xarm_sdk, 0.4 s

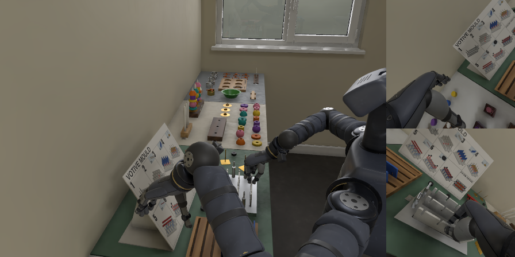R 443 -146 75, 8 2 -100, 94 32 8, 0, tips 15 38 125, 16 53 126, 7 44 66, -10 42 58, -22 41 53. L 450 399 277, 0 0 -100, -100 0 0, 96, tips 15 12 123, 21 -106 124, 4 -106 125, -13 -107 122, -28 -104 102. Base. Camera 42 937 813, 48 -78 -41, -85 -52 -1
right.set_servo_cartesian([443.3, -145.9, 75.1, 175.3, 0.6, 108.6])
right.set_gripper_position(0)
right.move_thumb(14.9, 37.8, 124.6)
right.move_index(16.2, 53.4, 126.2)
right.move_middle(6.5, 43.8, 65.8)
right.move_ring(-10.1, 41.8, 58.3)
right.move_little(-21.7, 40.8, 53.2)
left.set_servo_cartesian([449.6, 399.4, 276.7, 180.0, 0.0, -90.0])
left.set_gripper_position(850)
left.move_thumb(15.1, 12.0, 123.1)
left.move_index(21.1, -105.7, 124.2)
left.move_middle(4.0, -106.2, 125.3)
left.move_ring(-12.5, -106.9, 121.5)
left.move_little(-28.1, -104.4, 102.2)
base.move(0.0, 0.0, 0.0)

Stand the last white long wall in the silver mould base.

right.set_servo_cartesian([443.6, -145.0, 70.2, 175.5, -0.1, 108.6])
right.move_thumb(15.9, 44.8, 122.5)
right.move_index(17.4, 45.5, 123.4)
right.move_middle(6.5, 43.8, 65.7)
right.move_ring(-10.5, 41.3, 58.9)
right.move_little(-21.3, 40.8, 53.2)
left.set_servo_cartesian([449.5, 399.4, 276.7, 180.0, 0.0, -90.0])
